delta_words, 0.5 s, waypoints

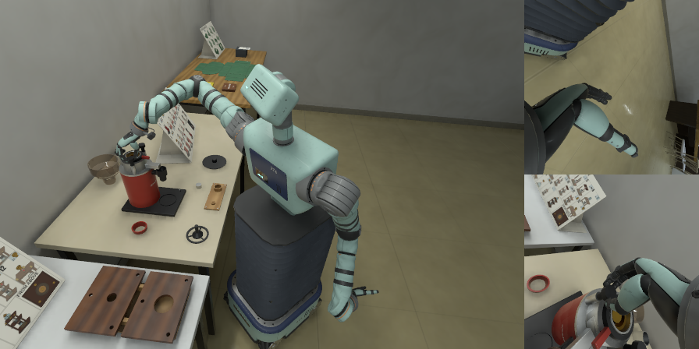R -471 639 877, 0 100 -1, -95 0 -31, 15, tips 1 27 102, 20 50 103, 4 58 105. L 497 1051 599, 97 -7 23, 8 -82 -57, 81, tips 13 10 103, 18 -89 104, 3 -90 105. Base. Camera 1633, 3 62 79, 100 -5 0

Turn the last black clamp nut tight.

R left 2 up 1 away 1 cw 14 close 14t521532484i496485493m500485494 L up 1 away 1 tipaway 0 B500500499
